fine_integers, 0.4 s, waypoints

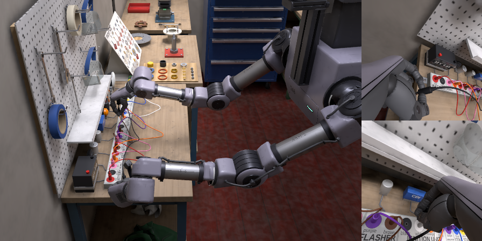R 668 -463 99, 5 0 -100, 84 -53 5, 0, tips 12 44 122, 21 48 124, 5 63 128, -12 44 55, -28 41 50. L 674 0 120, -29 -86 -42, -86 5 51, 1, tips 16 -34 108, 22 -56 109, 5 -45 63, -12 -43 56, -28 -40 51. Base. Camera 676 949 1000, -16 -81 -56, -98 19 0
66800,-46337,9947,27276,15038,752,0,1248,4399,12157,2054,4836,12360,500,6256,12835,-1185,4351,5513,-2786,4064,4988,67357,16,11997,16093,-12357,4138,107,1553,-3448,10800,2166,-5578,10939,500,-4532,6260,-1175,-4256,5579,-2780,-4040,5076,0,0,0

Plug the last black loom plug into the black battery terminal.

66761,-46533,8147,27218,15013,722,0,1887,7143,10738,1955,3450,11767,500,3672,11525,-1187,4363,5548,-2799,4018,5027,67302,127,11874,16096,-12353,4131,38,1737,-4116,10508,2164,-5039,10671,500,-4541,6262,-1157,-4213,5595,-2761,-4050,5077,-27,-51,-2
